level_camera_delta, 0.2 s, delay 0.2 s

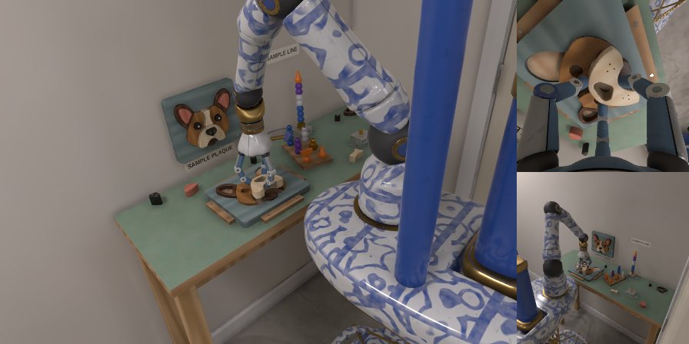R -63 554 866, 1 100 0, -38 0 -93, 48, tips 0 -32 146, 29 16 146, -27 15 146. Base. Camera 622, -6 52 85, 99 12 0

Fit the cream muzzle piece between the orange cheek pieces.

R501504500500499500486t500506498i490494497m508497498
